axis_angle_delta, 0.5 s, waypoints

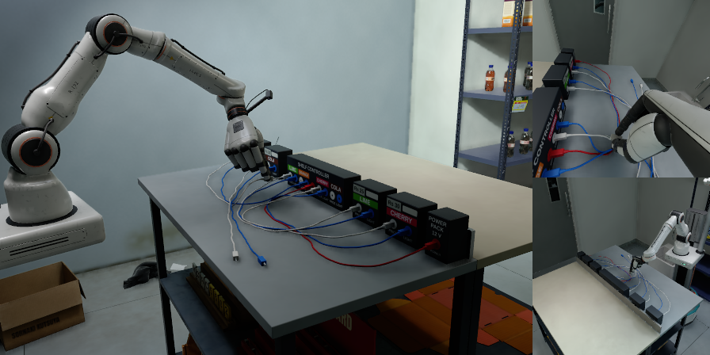R 666 -167 100, 31 -23 -92, -68 -73 -5, 0, tips 21 50 177, 23 79 178, 9 64 89, -14 61 80, -31 59 72. Base. Camera -145 -1286 492, 56 78 -28, 80 -60 -4

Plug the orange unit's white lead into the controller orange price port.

position: 6.2 3.2 -1.9; rotation: 0.00 -0.01 1.00 20.6; gripper: 0.0; thumb: 0.2 1.4 -0.4; index: 0.2 -1.2 -0.4; middle: 0.0 0.0 0.0; ring: 0.0 0.0 0.0; little: 0.0 0.0 0.0
base: 0.0 0.0 0.0
